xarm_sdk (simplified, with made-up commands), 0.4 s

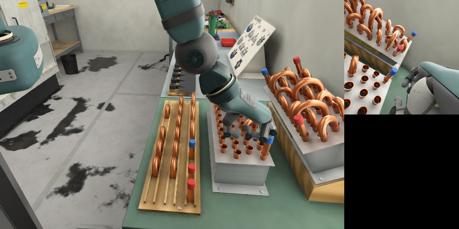R 520 -310 149, 8 6 -99, 73 -69 2, 15, tips 17 26 108, 17 68 108, 6 43 74. Base. Camera 194 -584 468, 39 75 -53, 89 -46 -1
arm.set_servo_cartesian([520.5, -309.9, 148.8, 179.0, -5.7, 46.7])
arm.set_gripper_position(130)
arm.move_thumb(17.1, 25.8, 107.6)
arm.move_index(17.4, 67.9, 107.5)
arm.move_middle(6.1, 43.2, 74.0)
base.move(0.0, 0.0, 0.0)

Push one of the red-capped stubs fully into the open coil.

arm.set_servo_cartesian([417.0, -291.0, 87.7, 179.7, 4.6, 55.1])
arm.move_thumb(17.4, 26.0, 106.3)
arm.move_index(17.3, 68.4, 107.3)
arm.move_middle(6.1, 43.4, 74.4)
